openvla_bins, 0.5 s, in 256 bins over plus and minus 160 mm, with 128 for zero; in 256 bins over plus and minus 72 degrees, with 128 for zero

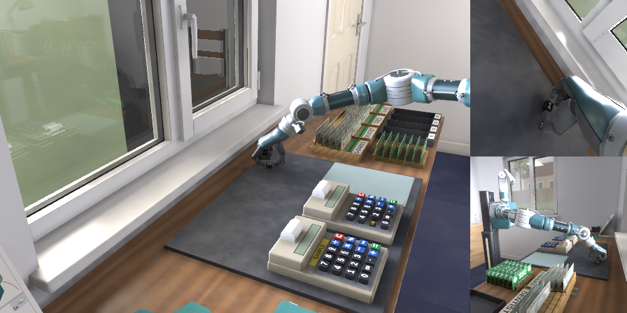R 117 33 1468, 1 91 41, -100 1 0, 18, tips 17 24 107, 17 70 108, 7 44 74, -10 40 66, -22 39 59. Base. Camera 1413, -1 -91 -42

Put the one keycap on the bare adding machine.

128 128 128 128 128 128 26 128 132 128 129 122 128 128 128 128 128 128 128 128 128 128 128 128 128
